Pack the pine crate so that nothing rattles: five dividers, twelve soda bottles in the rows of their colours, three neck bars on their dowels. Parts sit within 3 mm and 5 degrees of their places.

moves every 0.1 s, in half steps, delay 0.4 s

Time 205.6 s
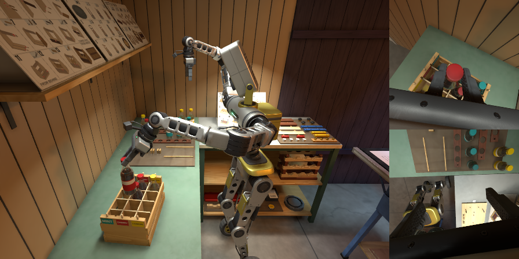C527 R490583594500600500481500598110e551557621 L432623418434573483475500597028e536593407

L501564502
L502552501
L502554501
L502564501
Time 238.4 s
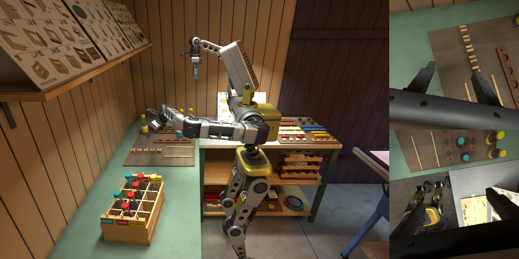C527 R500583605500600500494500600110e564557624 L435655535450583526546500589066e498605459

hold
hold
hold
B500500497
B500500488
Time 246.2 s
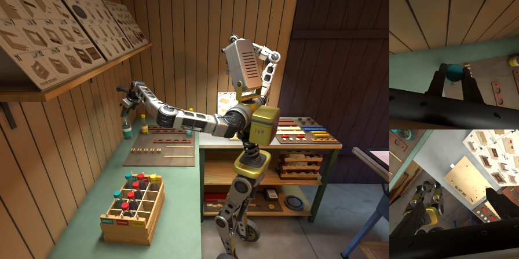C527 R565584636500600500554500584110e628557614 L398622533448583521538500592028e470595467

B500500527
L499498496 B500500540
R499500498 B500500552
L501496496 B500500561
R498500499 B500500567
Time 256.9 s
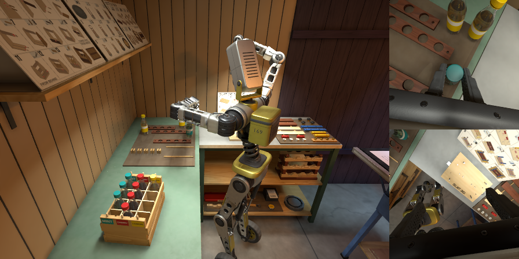C527 R573584637500600500559500581110e634557611 L489668623483583554595500530028e477613525

L497416497
L492400491502498501500
L484396483502494501500
L473398471502490501500
L460408459502488501500
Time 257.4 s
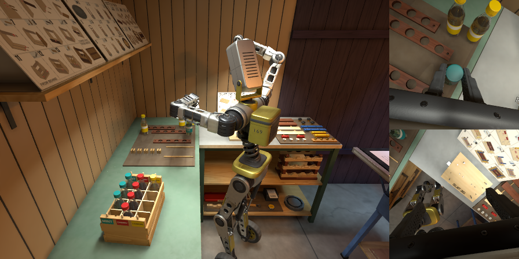C527 R573584637500600500559500581110e634557611 L488658623483583553595500530028e477607525

L448418448500486500500
L441434437500482500500e483462443
L434448431502478501500
L428462425500478500500
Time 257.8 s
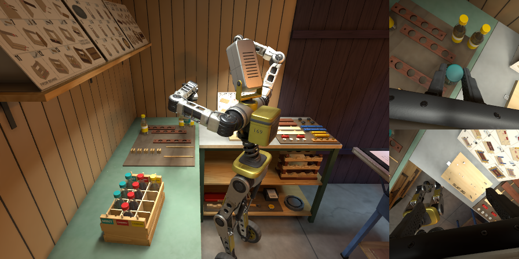C527 R573584637500600500559500581110e634557611 L481634615479583552593500537028e475597518

L424472422500478500500
L423482420500476500500
L423490420500476500500
L423494420500476500500
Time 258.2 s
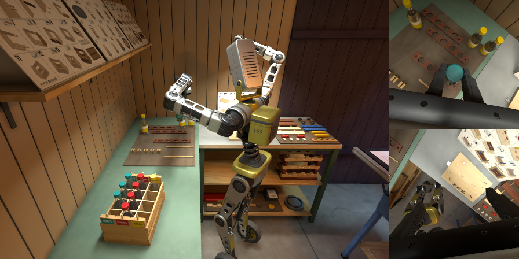C527 R573584637500600500559500581110e634557611 L468624602472583549587500550028e471591505

L425498418499476502500
L425500418499476502500
L424500418500476500500e500504442
L424498418500476500500e501506444
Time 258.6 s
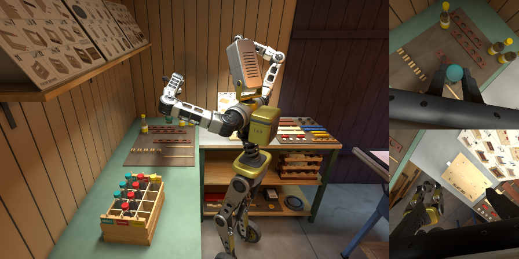C527 R573584637500600500559500581110e634557611 L451621584464583543576500565028e467592490

L425496418500476500500e502510449
L425498418500476500500e504506455
L424500418500476500500
L425498420500476500500
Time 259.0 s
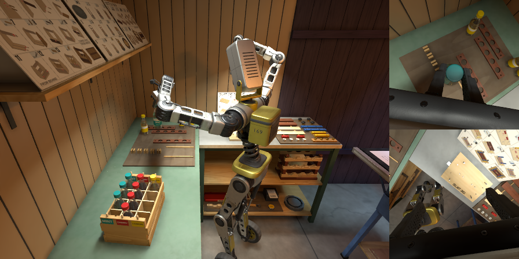C527 R573584637500600500559500581110e634557611 L434622565456582535563500578028e467594476

L425498418500476500500
L425498418499476502500
L425498418499476502500
L429500420500476500500
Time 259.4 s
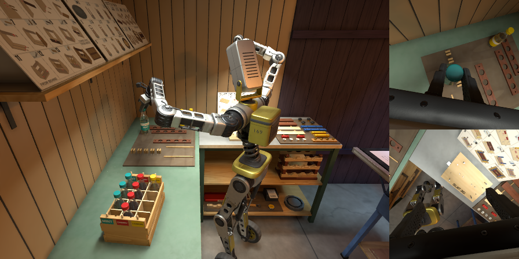C527 R573584637500600500559500581110e634558611 L417622547451583527547500588028e468596467

L434498425500478500500
L448498442500482500500e504494495
L464498459501488502500
L483496481501494502500
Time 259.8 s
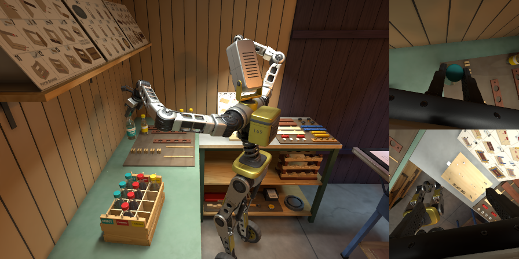C527 R573584637500600500559500581110e634557611 L400622529446583517530500595028e468598462

L495496495
L501496502
hold
B500500501
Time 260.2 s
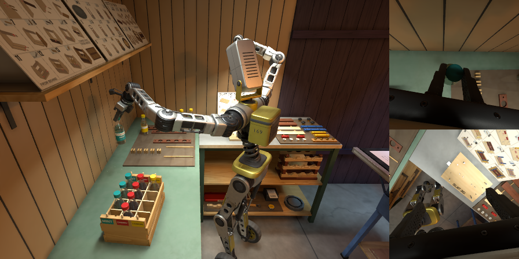C527 R573584637500600500559500581110e634557611 L391622519445582512521500598028e469597461

B500500507
B500500518
B500500532
R499500498 L501498496 B500500544
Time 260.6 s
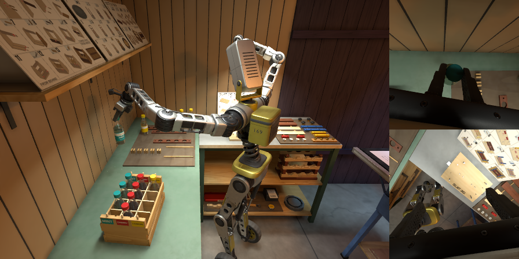C527 R573584637500600500559500581110e634557611 L391622519445582512521500598028e469597462

L502498494 B500500554
R498500499 L501498496 B500500562
B500500568
B500500571
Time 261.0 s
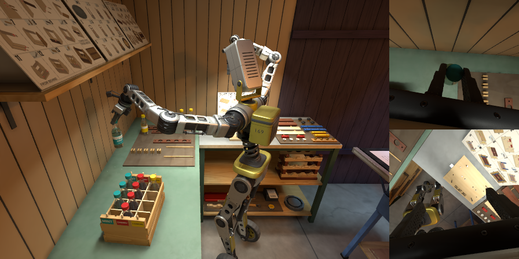C527 R562584636500600500551500586110e625557616 L392622502444582507512500599028e475597452

B500500573
B500500572
B500500569
B500500563
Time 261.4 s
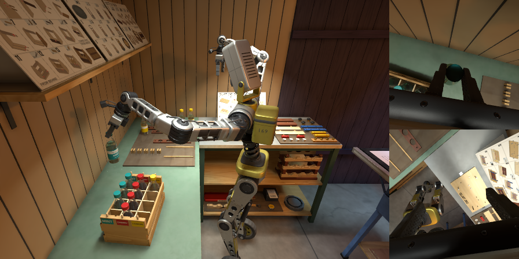C527 R535584628500600500530500595110e605557623 L402622458444582494488500599028e491597431

B500500555
B500500544
B500500533
R501500502 L499496504 B500500521
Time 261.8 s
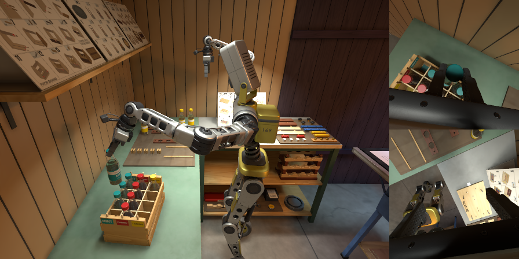C527 R516584618500600500512500599110e582557625 L417622426446582483470500595028e513597414

R503500503
L499498504
hold
hold
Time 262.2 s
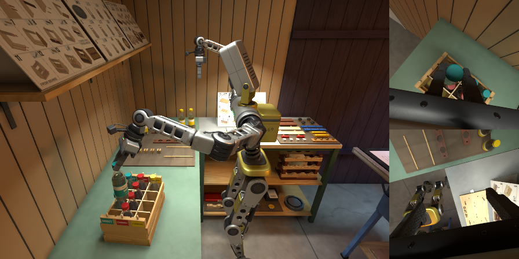C527 R506584610500600500501500600110e571557625 L428622408448582478460500592028e524597407

hold
L477500492
L452506484
L443524482
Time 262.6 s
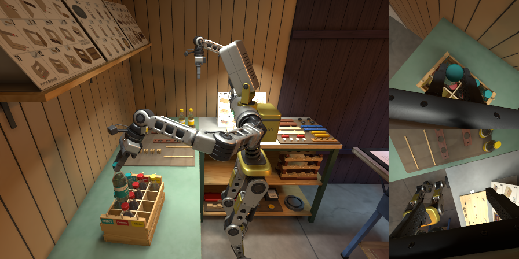C527 R507584610500600500501500600110e571557625 L428622409448582477460500592028e524597407

L449542483
L472560490
L493572496
L501566498
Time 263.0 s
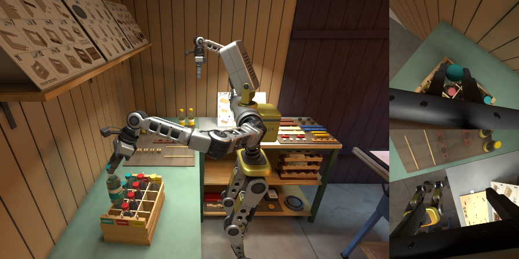C527 R507584610500600500501500600110e571557625 L419625406448583478460500592028e518598413

L502554501
L501556502
L502564501
L500574500
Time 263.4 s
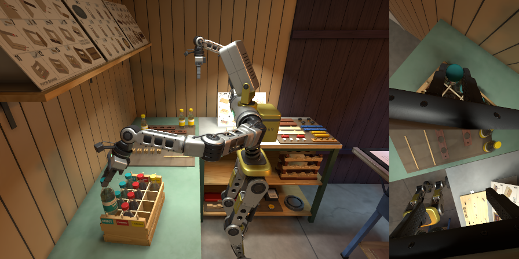C527 R507584610500600500501500600110e571557625 L415639404448582478460500592028e516604413

L500578500
L502566501
L502548501
L502528501
